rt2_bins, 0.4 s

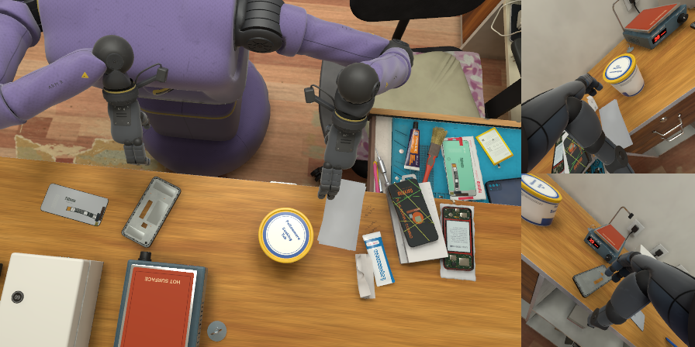R 422 30 234, 7 4 -100, 100 6 7, 68, tips 17 -1 106, 26 82 107, 7 82 107. L 430 420 242, 0 -3 -100, -100 -1 0, 83, tips 17 30 90, 26 -113 92, 7 -113 92. Camera 686 295 1111, -24 -1 -97, -10 100 1

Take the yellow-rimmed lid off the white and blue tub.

0 147 169 126 146 88 162 140 128 137 128 128 120 128 128 120 128 196 143 127 111 125 131 0 128 128 128 128 128 128 128 128 128
